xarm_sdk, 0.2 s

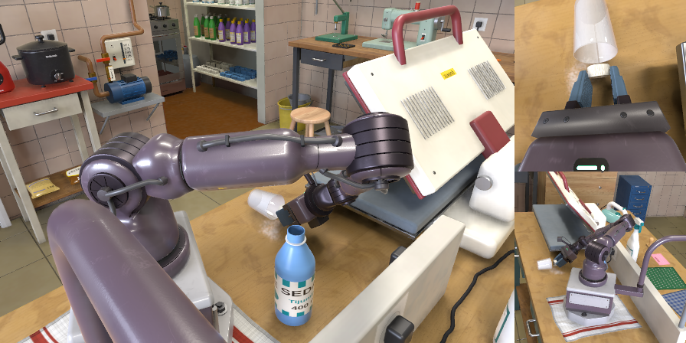R 318 207 34, -30 67 -68, 91 42 0, 31. Camera 26 -431 533, 28 83 -48, 94 -33 -2
arm.set_servo_cartesian([318.2, 206.6, 33.6, 179.7, -47.2, 115.0])
arm.set_gripper_position(284)

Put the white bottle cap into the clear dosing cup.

arm.set_servo_cartesian([313.4, 214.8, 30.6, 179.8, -47.2, 114.9])
arm.set_gripper_position(265)
